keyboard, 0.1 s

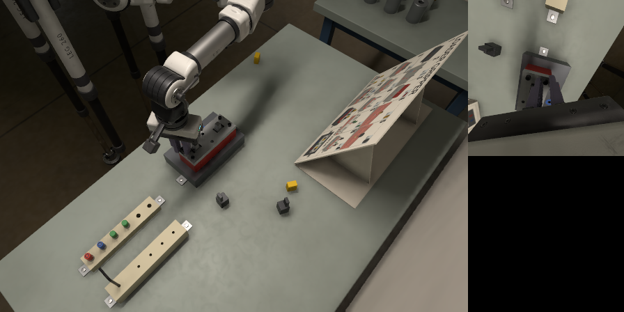R -140 722 442, 0 100 1, -97 0 23, 14. Base. Camera 823, -1 87 50, 100 2 0

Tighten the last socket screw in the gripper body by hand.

> q9
